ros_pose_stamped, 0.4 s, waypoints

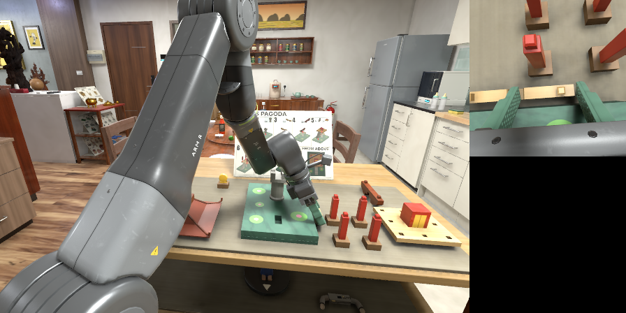R 523 -354 908, 0 -50 -87, -100 1 0, 70. Base. Camera -97 -183 1299, 93 11 -34, 11 -99 0
pose: {position: {x: 0.5226, y: -0.3542, z: 0.9079}, orientation: {x: 0.679, y: -0.687, z: 0.182, w: 0.183}}
gripper: {position: 0.0701}
base: {forward: 0.0000, left: 0.0000, turn_left: 0.000}

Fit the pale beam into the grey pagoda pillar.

pose: {position: {x: 0.5221, y: -0.3549, z: 0.9071}, orientation: {x: 0.680, y: -0.686, z: 0.180, w: 0.185}}
gripper: {position: 0.0300}
base: {forward: 0.0000, left: -0.0001, turn_left: 0.000}
